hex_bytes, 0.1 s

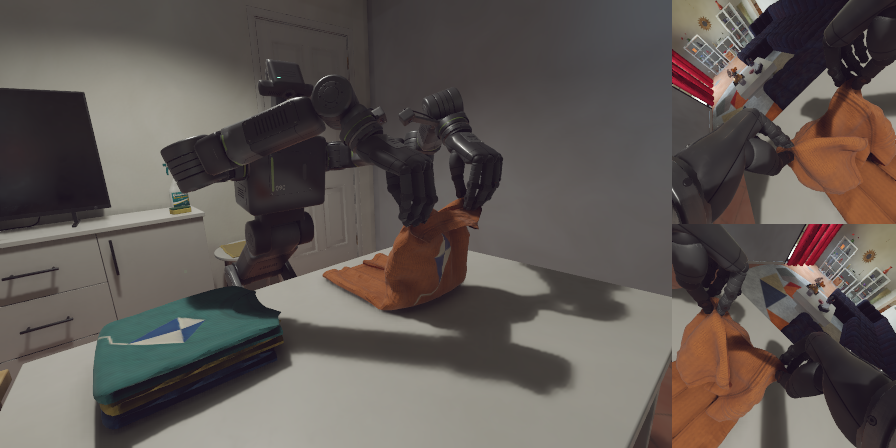R 117 104 481, 10 99 2, 79 -7 -61, 0, tips 18 46 122, 22 61 127, 3 57 125, -13 50 122, -28 51 109. L 247 105 572, -5 100 -8, -34 6 94, 0, tips 16 -39 124, 22 -52 126, 9 -53 127, -13 -47 122, -28 -49 109. Base. Camera 293, -1 22 97, 100 7 0

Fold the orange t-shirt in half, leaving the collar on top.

8187B97FD7E97F87EEFFF80080080080080080080080080080080080080080080081484F8018097FE803FFF800800800800800800800800800800800800800800800800800800
